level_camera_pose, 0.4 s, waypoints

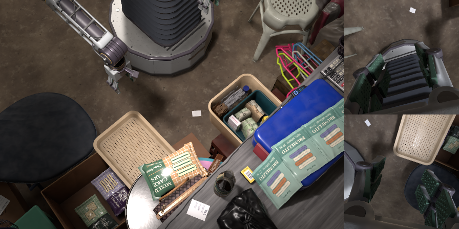R -201 1503 735, 2 100 -1, -72 1 -69, 64. L 149 1552 1129, -1 100 -4, -73 -3 -68, 55. Camera 2283, -1 93 37, 100 1 0
R450876434502600499428501431064 L537888532499600496427497432055

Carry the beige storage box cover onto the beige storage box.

R430863409519598492427508432050 L523870499488595471419474448041
